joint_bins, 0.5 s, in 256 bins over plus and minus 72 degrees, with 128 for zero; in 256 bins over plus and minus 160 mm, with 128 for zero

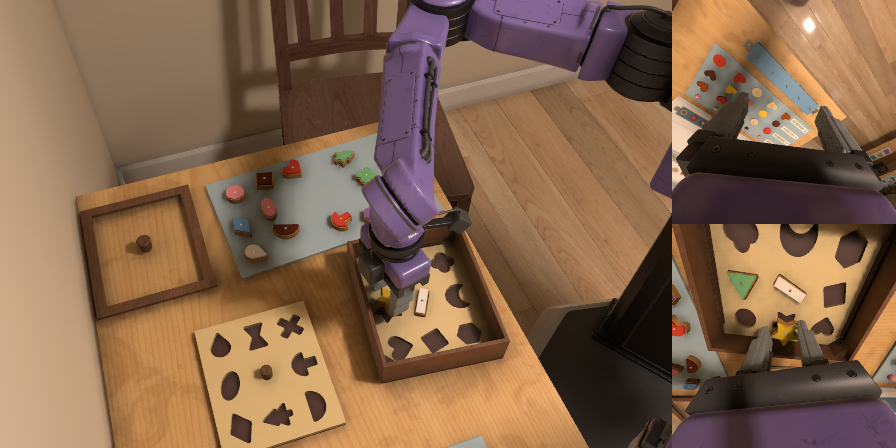R joints 102 78 74 108 -57 -102 84, 461 -386 855, 0 0 -100, 39 92 0, 37. L joints 132 -9 36 53 9 -99 64, 581 5 1028, 0 0 -100, 0 100 0, 94. Torso joints 669. Base. Camera 921 -141 1694, -49 -36 -80, -59 80 0

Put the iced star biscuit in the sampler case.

125 127 125 127 123 135 125 87 128 128 128 128 128 128 128 255 128 128 128 128
